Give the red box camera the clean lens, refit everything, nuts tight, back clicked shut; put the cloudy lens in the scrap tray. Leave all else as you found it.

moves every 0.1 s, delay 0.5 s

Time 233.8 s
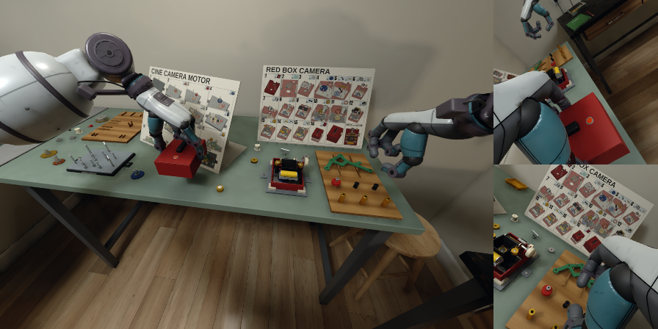C539 R578568337490599504501496600016t524532633i526584635m509554593e665532228 L455574355501600500401501515059t521495653i521386655m509445579e351552292 E509539

L548498505e536500528
L548499509e536498526
L547499513e538499525
L546500514e540500524
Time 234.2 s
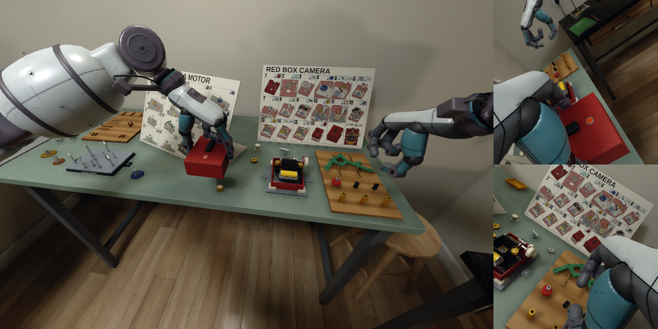C539 R578568337490599504501496600016t524532633i526584635m509554593e665532228 L476571352501600500401501515059t521495653i521386655m509445579e362552303 E509539

L546501515e540499522
L546503513e539499519
L544506510e537501516
L537509506e530503512
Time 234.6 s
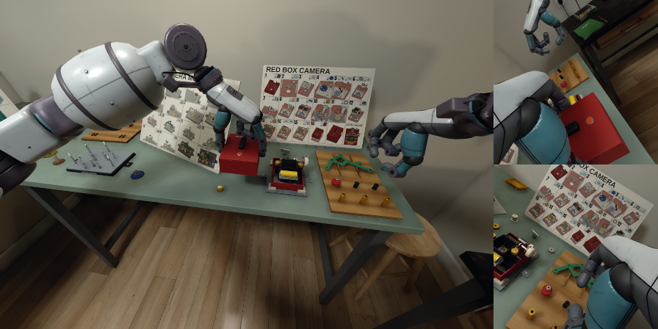C539 R578568337490599504502496600016t524532633i526584635m509554593e665532228 L498570354501600499401501515059t521495653i521386655m509445579e377553316 E509539

L527509503e522503508
L515505502
L505502501
hold
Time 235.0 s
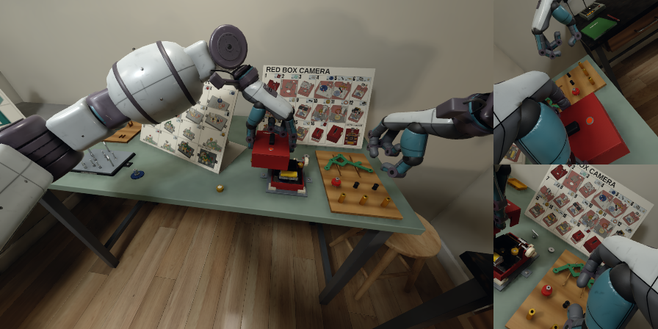C539 R578568337490599504502496600016t524532633i526584635m509554593e665532228 L518571360501600499401501515059t521495653i521386655m509445579e395552326 E509539

R500500500 Lt504456495m500499500
hold
L500501500
L500503500500501500500
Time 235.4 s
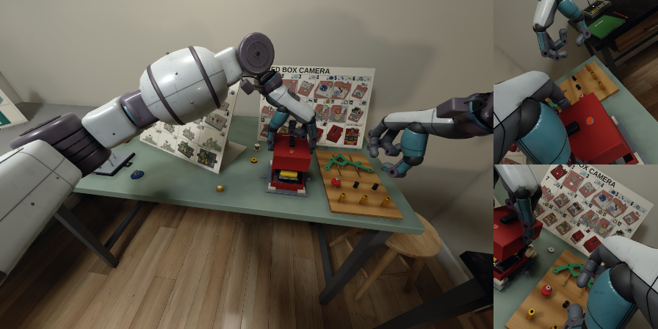C539 R578568337490599504502496600016t524532633i526584635m509554593e665532228 L530574362501600499401501515059t521495653i521386655m509445579e406553330 E509539

L499505500499501500500
L499506500
L499505500
L500505500
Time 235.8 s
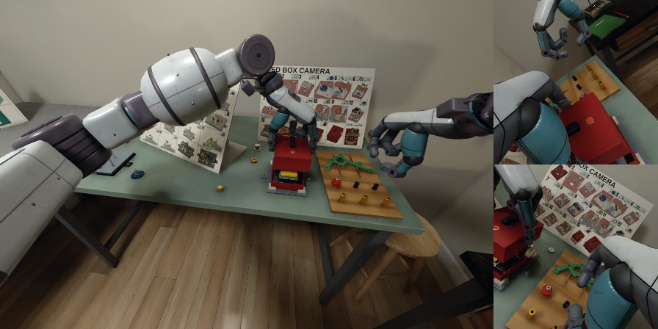C539 R578568337490599504501496600016t524532633i526584635m509554593e665532228 L531574362501600500401501515060t522495654i521386655m508444579e406553330 E509539

L500505500500501501500
L500505500
L500505500500500500500
L500505500
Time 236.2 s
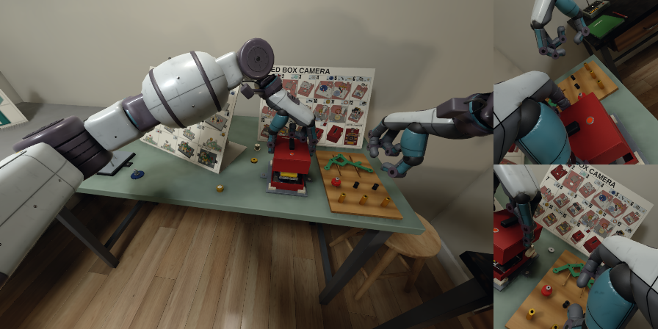C539 R578568337490599504502496600016t524532633i526584635m509554593e665532228 L531576362501600499401501516060t522495654i521386655m508444579e406555330 E509539

L500505500
L500506500
L500506500t502456494
L500505500
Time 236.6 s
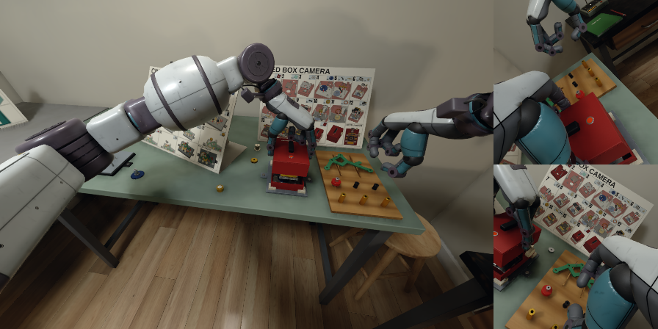C539 R578568337490599504502496600016t524532633i526584635m509554593e665532228 L530579362500600499401500517060t522495654i521386655m508444579e406556329 E509539

L500505500
L500505500
L500505500
L500505500
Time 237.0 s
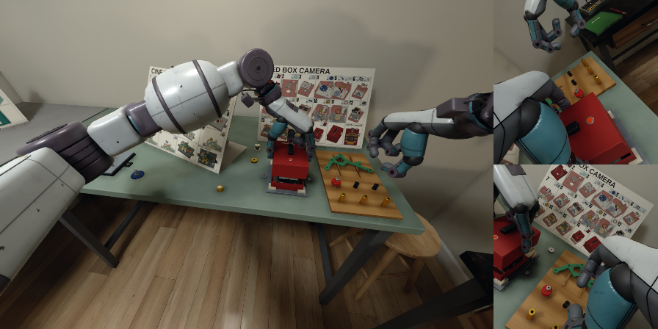C539 R578568337490599504501496600016t524532633i526584635m509554593e665532228 L530581362501600499401501516060t522495654i521386655m508444579e406557329 E509539

L500505500
L500505500e499499500
L500505500
L500504500
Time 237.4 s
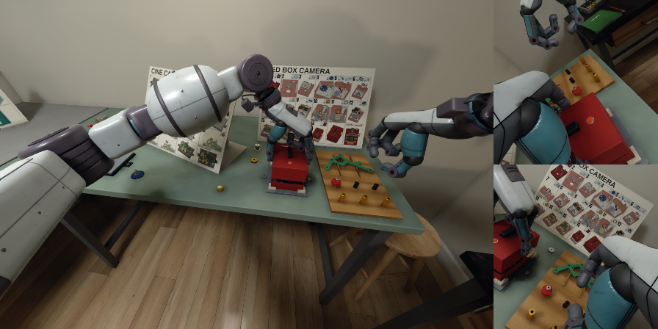C539 R578568337490599504501496600016t524532633i526584635m509554593e665532228 L530584362500600499401501516060t522495653i521386655m508444579e406559329 E509539

hold
hold
L500506500
L500510500
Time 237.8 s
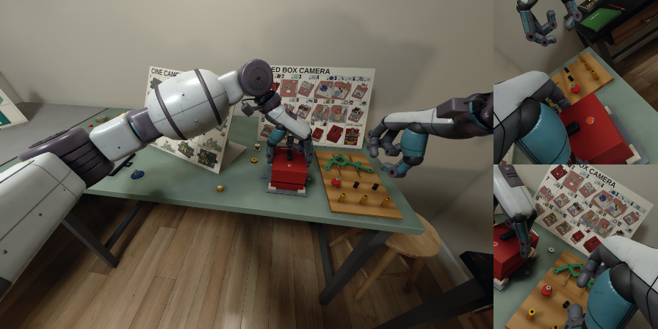C539 R578568337490599504501496600016t524532633i526584635m509554593e665532228 L530586362500600499401501516060t522495653i521386655m508444579e405560328 E509539

L500513500
L500516500
L500516501
hold
hold
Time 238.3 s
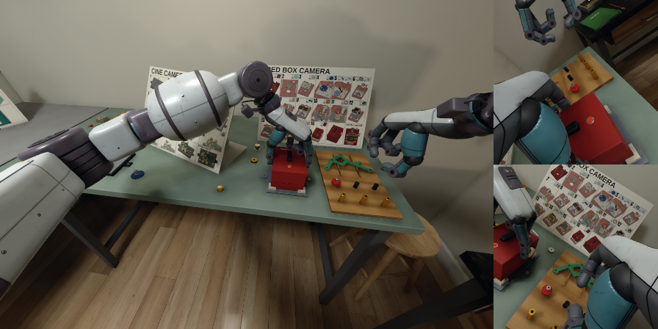C539 R578568337490599504501496600016t524532633i526584635m509554593e665532228 L531587362501600499401501516060t522496653i521386655m508444579e405560328 E509539

L500512501t501477500i502522501
L500508501t500499500i500500501
L500505501t500501500i500499500
L500502501
L500499500499500500500t499500500i500501500
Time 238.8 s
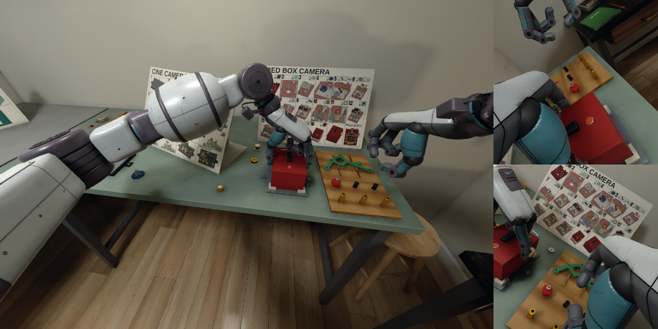C539 R578568337490599505501496600016t524532633i526584635m509554593e666532228 L531588362501600500401501516060t522496653i521387655m508444579e405561329 E509539

L499498500t499500500i500500501
L499498500t500504500i500496500m500500501
L500498500t500511500i500491499m500501506
Lt500512500i501487497m500502509
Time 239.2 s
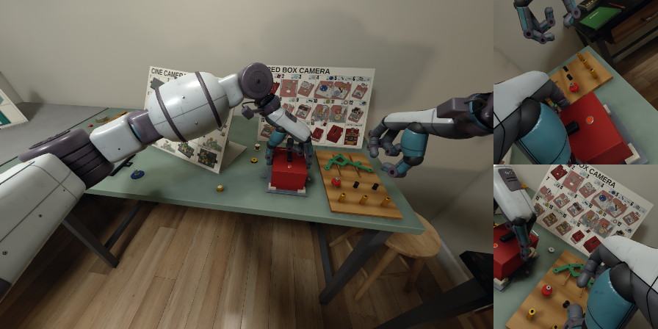C539 R578568337490599504502496600016t524532633i526584635m509554593e665532228 L531588362501600499401501516064t522498653i521384655m508444579e405560328 E509539

L500497500t500510499m500502509
L500489500t500506499i500496499m500500507
L500479500m500499505e502487503
L500471500t500501500e503482504
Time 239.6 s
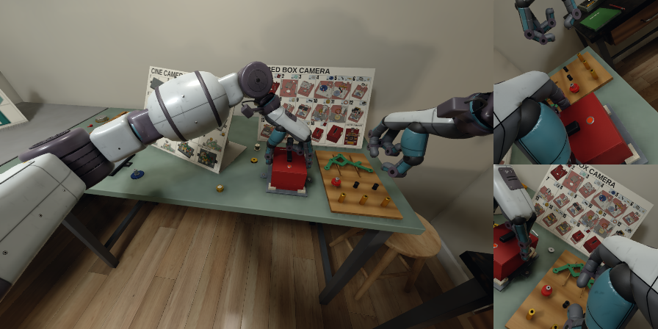C539 R578568337490599504501496600016t524532633i526584635m509554593e665532228 L530587362501600498401501516068t521501653i521381655m508444579e405560328 E509539

L500468500m500500502e503482504
L500472499
L500479500
L500488500
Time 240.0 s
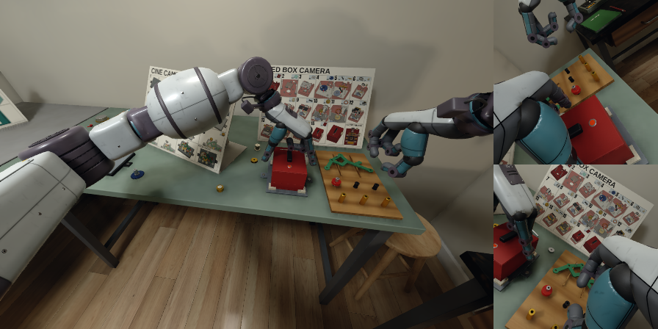C539 R578568337490599504501496600016t524532633i526584635m509554593e665532228 L530584362501600498401501516085t521513652i521370653m508446590e406559329 E509539

hold
hold
hold
hold
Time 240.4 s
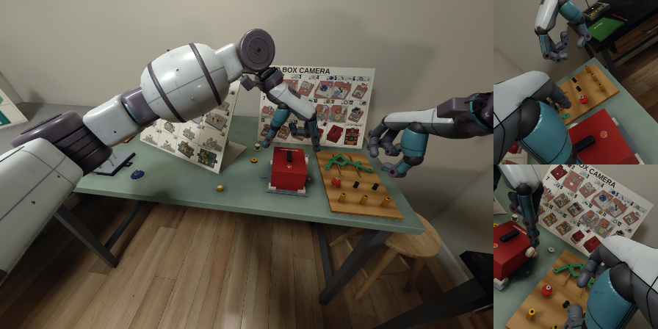C539 R578568337490599504501496600016t524532633i526584635m509554593e665532228 L530571362501600498401501516085t521514652i521370653m508446593e406552330 E509539

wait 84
R490501500500498499500 L491498496500498500500
R478502499500496498500 L480495491500495499500
R464502498500495497500 L468492486501493499500
R454502498500494497500 L459491482501491499500e453497480
R449503498500492497500 L454490480500490498500e448495475
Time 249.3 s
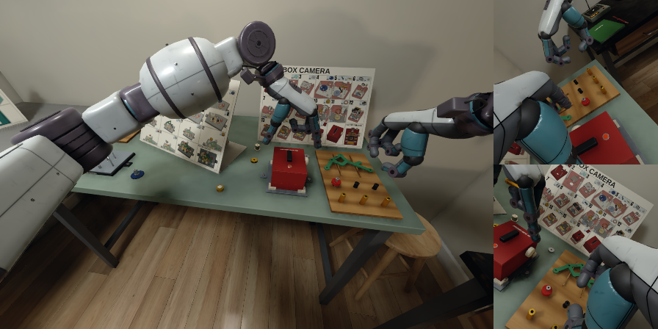C539 R578568337490599504501496600016t524532633i526584635m509554593e665532228 L530569362501600498401501516085t521514652i521370653m508446593e407551330 E509539

R448503498500492497500 L452490479500490498500e447496471
R448504498500492497500 L451492479500490499500e448496468
R448504498500493497500e476493547 L451494480499489499500e450495465
R448503500500494498500e472492548 L450495482499489500500
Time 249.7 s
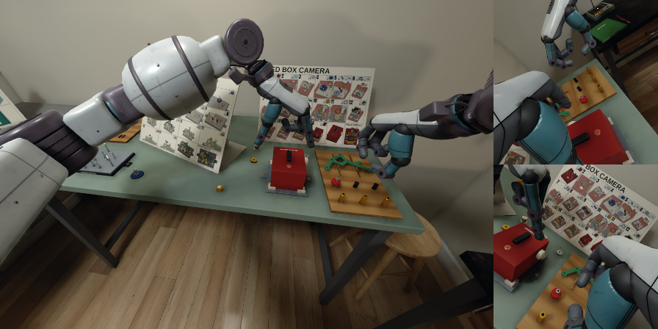C539 R570569337492600504497496600016t524532633i526584635m509554593e663532235 L523567358501600499400501510085t521514652i521370653m508446593e398551327 E509539

R448503503500495498500e470493548 L450496482499489500500
R449503506501497499500e467495547 L450497483499489500500
R449503507501498499500e462496547 L450497483499489500500
R449503509e461496545 L450498483499489500500
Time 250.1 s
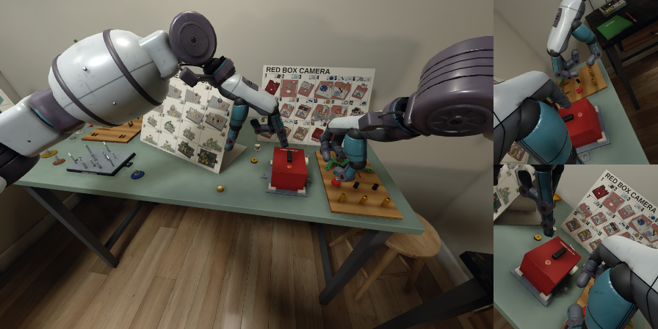C539 R547570336496600503485496599016t524532633i526584635m509554593e656530254 L502563349504600501400504494085t521514652i521370653m508446593e375549315 E509539

R449503511e457497543 L449498484500489500500
R450505511e457498539 L448498485500489501500
R452509511e457501535 L448498488499489501500
R457519511e460507530 L449498491499489500500
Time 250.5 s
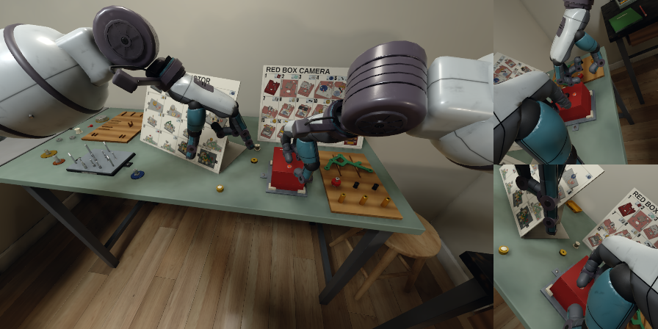C539 R525572337499600504478496597016t524532633i526584635m509554593e643527275 L480561341504600501403505477085t521514652i521370653m508446593e354546296 E509539

R464529511 L448499493500489500500
R473536511 L447500496500490500500
R481539510 L448500498499490500500
R488533507e489519507 L451500500499490500500
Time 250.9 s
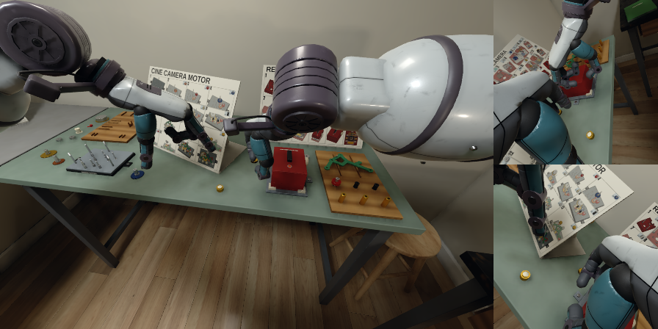C539 R503573341499600503477497597016t524532633i526584635m509554593e624525294 L458560334504600502408504461085t521514652i521370653m508446593e337542272 E509539

R492524505e494511504 L455500500500492501500
R497511503 L465499499500494501500
R499504500 L476500499500495500500
L488500500
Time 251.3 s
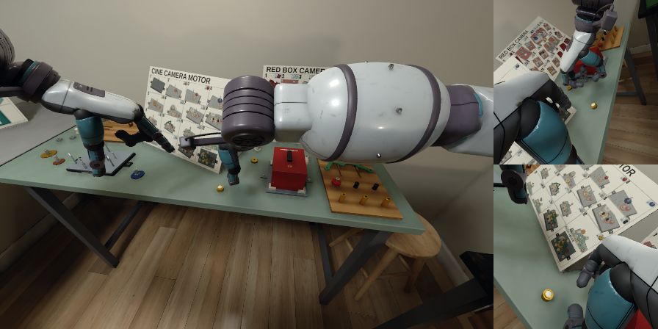C539 R486585346500600503477497597016t524532633i526584635m509554593e609531305 L435560331504600503416505446085t521514652i521370653m508446593e328536246 E509539

hold
L501501501500500501500
hold
L500500500
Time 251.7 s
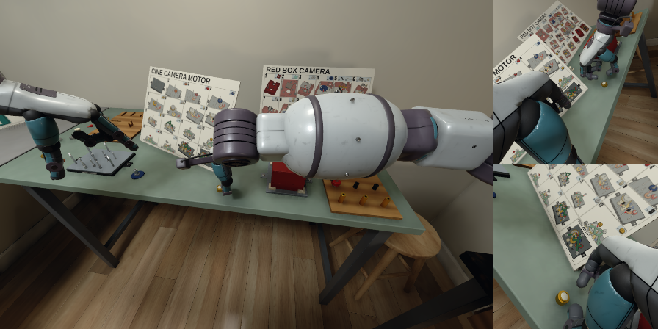C539 R482595349499600504477496597016t524532633i526584635m509554593e604537308 L416560330504600503423504436085t521514652i521370653m508446593e325530228 E509539

hold
hold
hold
hold
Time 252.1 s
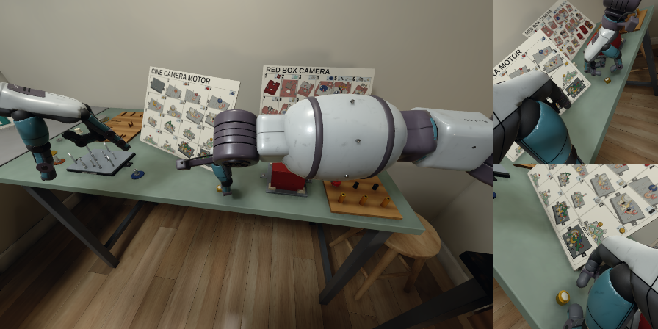C539 R482596348499600504477496597016t524532633i526584635m509554593e604537308 L413560330503600503425504434085t521514652i521370653m508446593e324529225 E509539

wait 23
R495506502
R490512504
R491513504
R496510503
R499508501
R500508500
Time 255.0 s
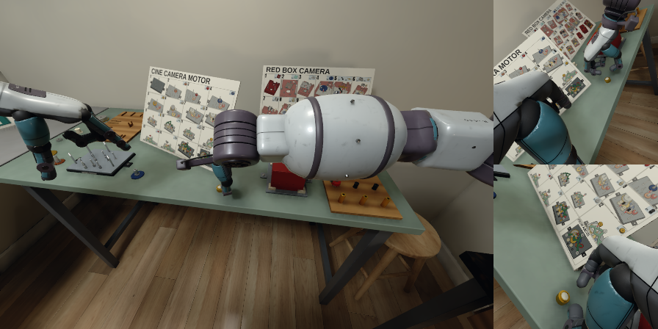C539 R482596348499600504477496597016t524532633i526584635m509554593e604537308 L413560331503600503425504434085t521514652i521370653m508446593e324529225 E509539

hold
hold
R500500500
hold
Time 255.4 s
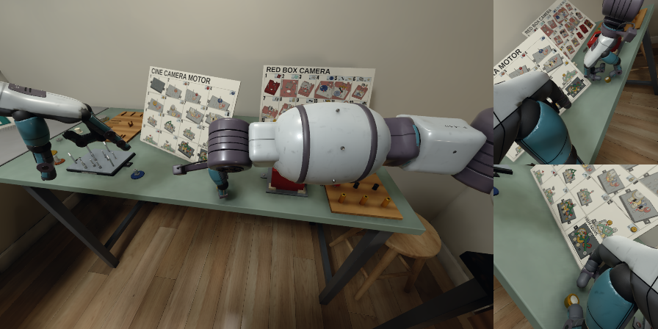C539 R479600350499600504477496597016t524532633i526584635m509554593e601541309 L413560330503600503425504434085t521514652i521370653m508446593e325529225 E509539

Rt500501500i500499500
Rt500504500i501496500
Rt500505500i501495500
Ri501495500
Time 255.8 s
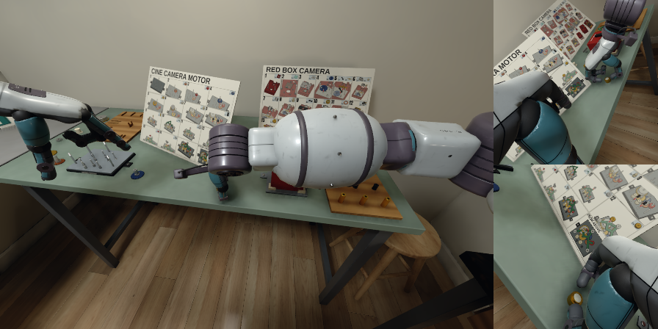C539 R479603350499600504477496597016t524532633i526584635m509554593e601542309 L413560331503600503425504434085t521514652i521370653m508446593e324529225 E509539

Ri500495500
Ri500495500
Rt500501500i500495500
Rt500502500i501495500
Rt500499500i500499500
Rt500501499i500498499m500500498
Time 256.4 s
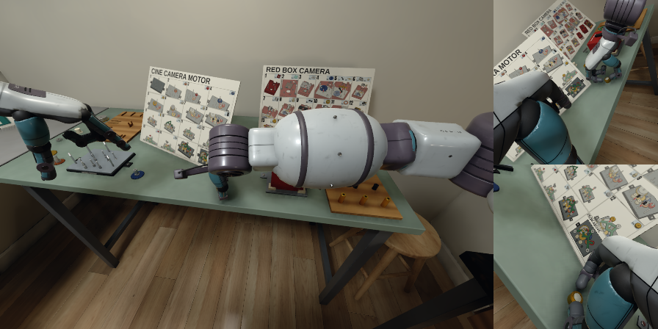C539 R479603350499600504477496597010t524537633i527579635m509554593e601542309 L413560331503600503425504434085t521514652i521370653m508446593e324529225 E509539

Rt500502498i500498498m500499496
Rt500505498i501496498
Rt500504499m500500496
Rm500500496
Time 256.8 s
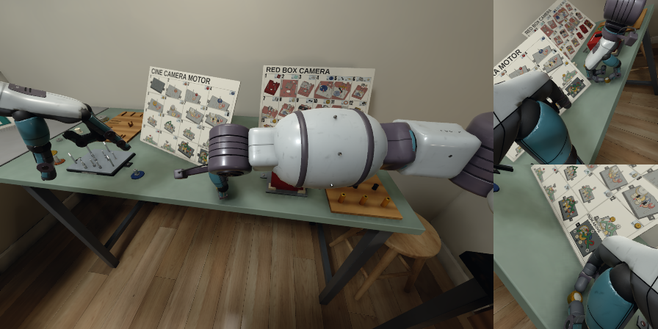C539 R479603350499600504477496597006t524538634i527574636m509554593e601542309 L413560331503600503425504434085t521514652i521370653m508446593e324529225 E509539

Rm500500496
Rm500500496
R500499500m500500496
R500492500
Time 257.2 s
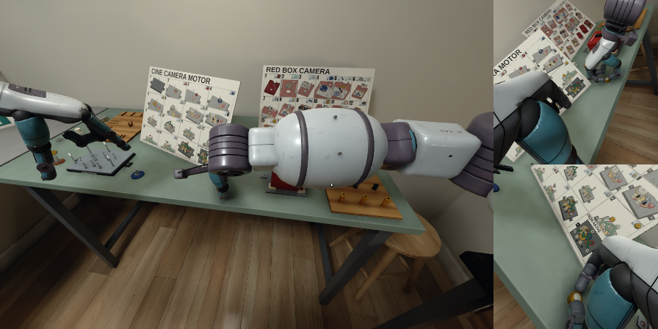C539 R479603350499600504477496597005t524538633i527574635m509553590e601542309 L413560331503600503425504434085t521514652i521370653m508446593e324529225 E509539

R500482500m500501497e501487500
R500472500e501480500
R499465500t501502499i500498499m500501499e500478500
R499458500m500500502e499475500
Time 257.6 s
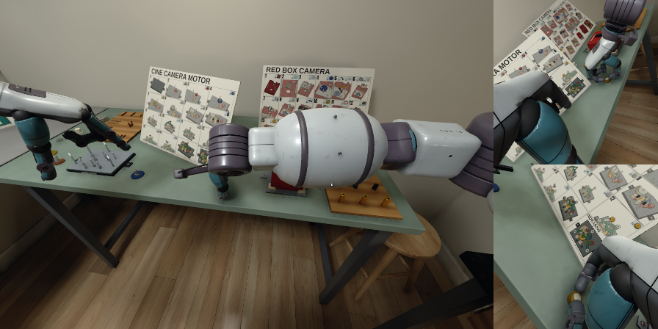C539 R479602350499600504477496597005t524538633i527574635m509554585e601542309 L413560331503600503425504434085t521514652i521370653m508446593e324529225 E509539

R500452501m500500503e499473499
R502450502e501471497
R505450504m500500502e503471495
R508452507e504475494 Le500503501
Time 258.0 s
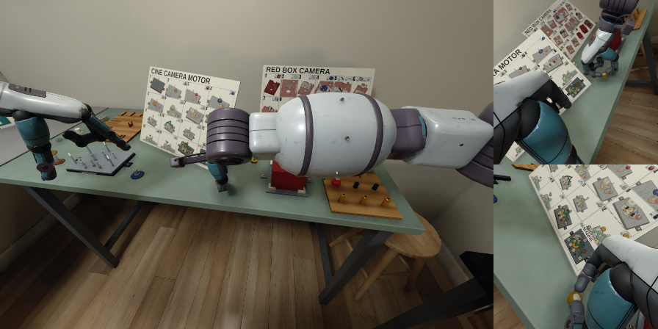C539 R479593350499600504477496597006t524538633i527574635m509555581e601537309 L413560330503600503425504434085t521514652i521370653m508446593e324529225 E509539

R511453510e506476493
R513454513e507478493
R515454515e507479492 Le500501500
R516455516e506481492
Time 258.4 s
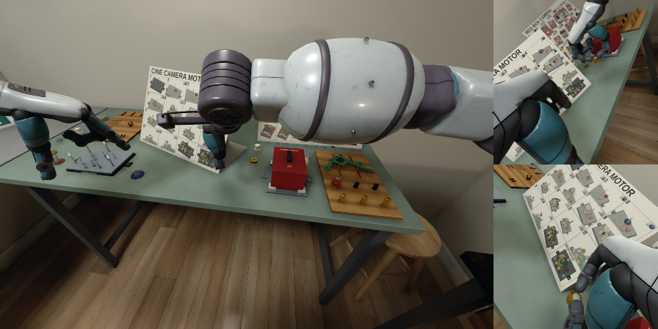C539 R479573350499600504477496597006t525538633i527574635m509555584e601526309 L413560331503600503425504434085t521514652i521370653m508446593e324529225 E509539

R516455516e505481492
R516458515e503482493
R515462514e503486494
R511470511e500488496
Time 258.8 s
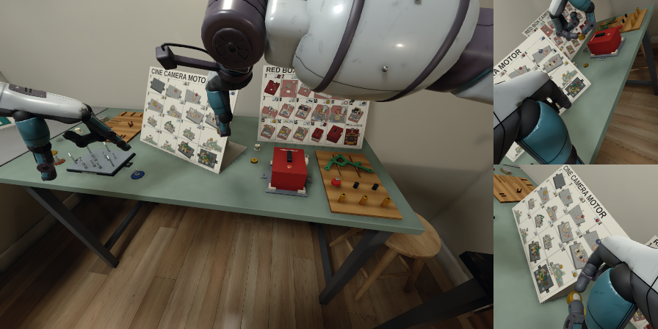C539 R484552355499600504477496597006t525538633i527574635m509555585e604515306 L413560330503600503425504434085t521514652i521370653m508446593e324530225 E509539

R507481508e500491497
R503490504
R501497501
hold
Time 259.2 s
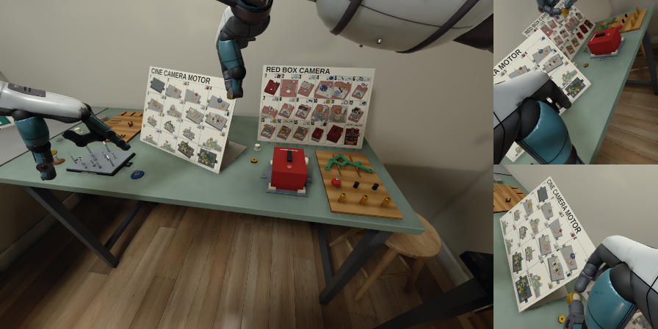C539 R491533362499600504477496597006t525538633i527574635m509555585e606507302 L413560330503600503425504434085t521514652i521370653m508446593e324530225 E509539

hold
hold
hold
hold
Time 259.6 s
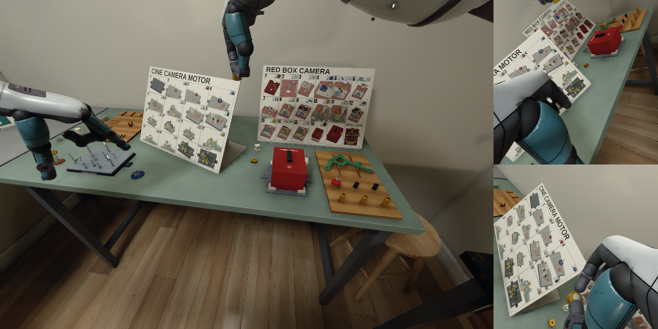C539 R494526365499600504477496597006t525538633i527574635m509555585e607503301 L413560331503600503425504434085t521514652i521370653m508446593e324530225 E509539

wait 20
B503501502
B513504510
B527508520
B540512530
B549515537
B555517541
B557518542
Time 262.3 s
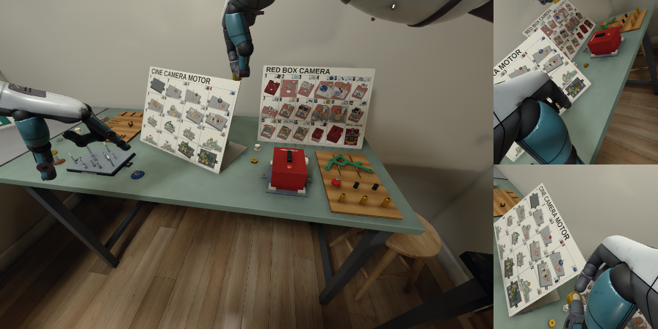C539 R494526365499600504477496597006t525538633i527574635m509555585e607503301 L413560331503600503425504434085t521514652i521370653m508446593e324530225 E509539

B555517541
B549515537
B539513530
B527509521
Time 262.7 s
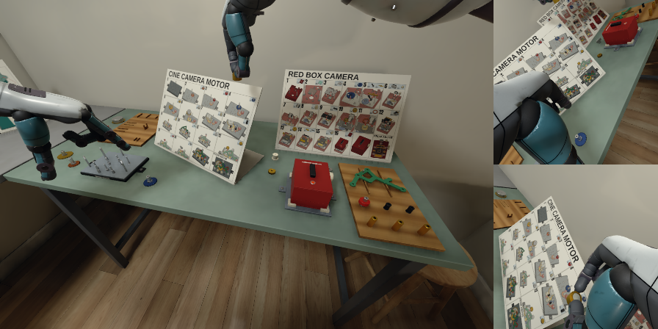C539 R494526365499600504477496597006t525538633i527574635m509555585e607503301 L413560331503600503425504434085t521514652i521370653m508446593e324530225 E509539

B514504511
hold
hold
hold
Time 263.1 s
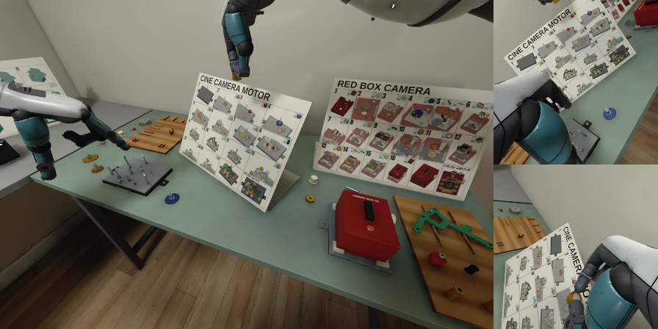C539 R494526365499600503477496597006t525538633i527574635m509555585e607503300 L413560330503600503425504434085t521514652i521370653m508446593e324530224 E509539

hold
hold
hold
hold
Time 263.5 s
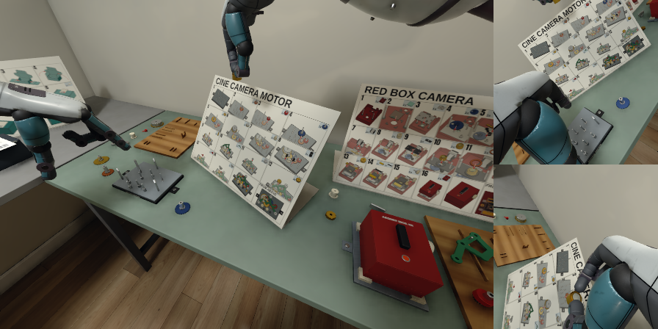C539 R494526365499600503477497597006t525538633i527574635m509555585e607503300 L413560330503600502425504434085t521514652i521370653m508446593e325530225 E509539

hold
hold
hold
hold
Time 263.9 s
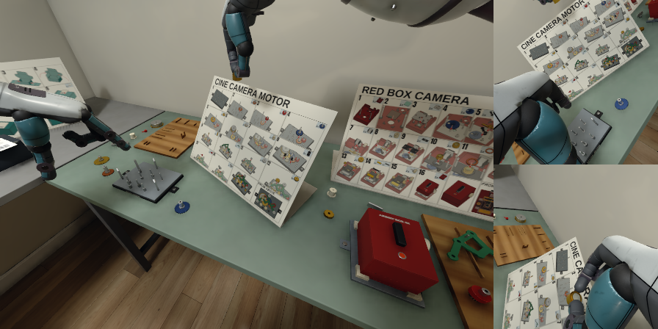C539 R494526365499600504477496597006t525538633i527574635m509555585e607503301 L413560330503600503425504434085t521514652i521370653m508446593e324530225 E509539

hold
hold
hold
Re501491496
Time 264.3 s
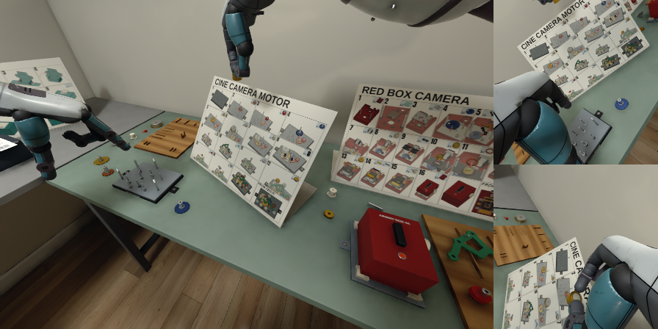C539 R494526365499600504477496597006t525538633i527574635m509555585e607503301 L413560331503600503425504434085t521514652i521370653m508446593e324530225 E509539

Re503476489
Re503470486
Re502469485
R501500500t500503499i501497499e501471485
Re500471484
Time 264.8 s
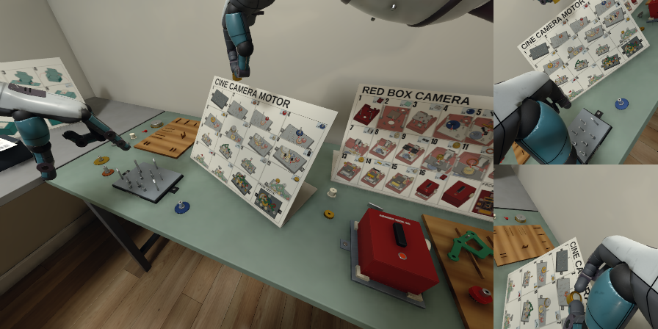C539 R494526365499600504477496597006t525538633i527574635m509555585e607503301 L413560330503600503425504434085t521514652i521370653m508446593e324530225 E509539

Rt500504499m500500499e498471484
Ri500496499m500500498e497471484
Rm500501497e495471484
Re495472483
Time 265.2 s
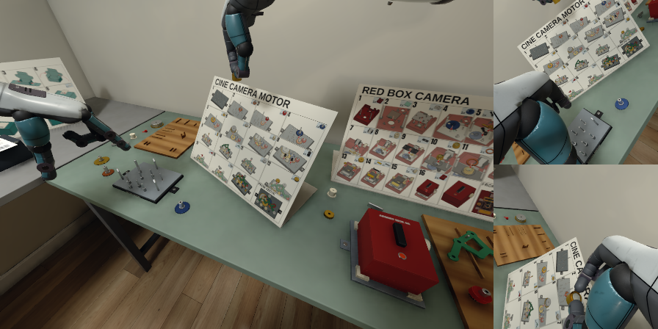C539 R494526365499600504476496597006t525538633i527574635m509555585e607492296 L413560331503600503425504434085t521514652i521370653m508446593e324530225 E509539

R501500500e493473483
Re493478486
R500499500
hold
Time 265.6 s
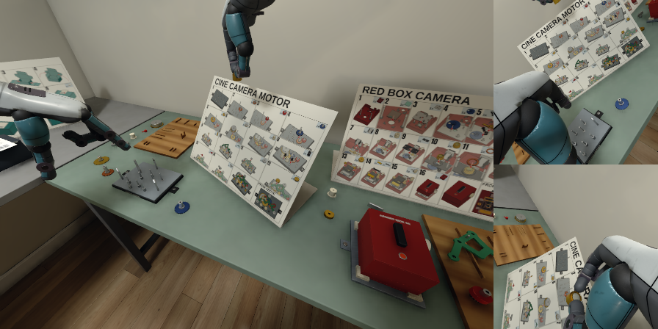C539 R494526365499600504476496597006t525538633i527574636m509555583e606479289 L413560331503600503425504434085t521514652i521370653m508446593e324530225 E509539

Rt500503499i501497499m500499501
Rm500499502
hold
Rm500500502
